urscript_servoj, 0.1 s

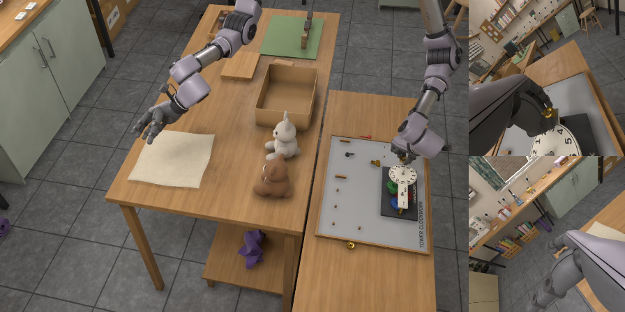R joints 48 -1 53 140 68 -34, 775 -276 354, 87 -8 -49, -31 -86 -40, 96, tips 15 -12 123, 26 105 124, 5 106 125, -16 106 122, -40 102 103. L joints -10 27 90 54 -109 -136, 218 386 91, -2 -3 -100, 75 67 -4, 18, tips 15 -31 124, 22 -64 125, 5 -63 125, -12 -43 56, -28 -40 51. Torso joints 675. Base. Camera 1383 535 1305, -53 -41 -74, -55 83 -6
servoj([0.8386, -0.0230, 0.9252, 2.4368, 1.1952, -0.5963]) # right
rq_move(0) # right
set_thumb([0.015, -0.012, 0.123]) # right
set_index([0.026, 0.105, 0.124]) # right
set_middle([0.005, 0.106, 0.125]) # right
set_ring([-0.016, 0.106, 0.122]) # right
set_little([-0.040, 0.102, 0.103]) # right
servoj([-0.1804, 0.4785, 1.5714, 0.9434, -1.8954, -2.3806]) # left
rq_move(208) # left
set_thumb([0.015, -0.031, 0.124]) # left
set_index([0.022, -0.064, 0.125]) # left
set_middle([0.005, -0.063, 0.125]) # left
set_ring([-0.012, -0.043, 0.056]) # left
set_little([-0.028, -0.040, 0.051]) # left
set_torso([0.675])
set_base([0.000, 0.000, 0.0000])

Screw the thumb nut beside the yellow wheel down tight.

servoj([0.8394, -0.0229, 0.9239, 2.4371, 1.1950, -0.5967]) # right
servoj([-0.1682, 0.4619, 1.5663, 0.9096, -1.9253, -2.4079]) # left
rq_move(247) # left
set_thumb([0.015, -0.047, 0.119]) # left
set_index([0.021, -0.055, 0.123]) # left
set_middle([0.005, -0.056, 0.122]) # left
set_little([-0.027, -0.039, 0.052]) # left
set_base([0.000, 0.000, -0.0001])
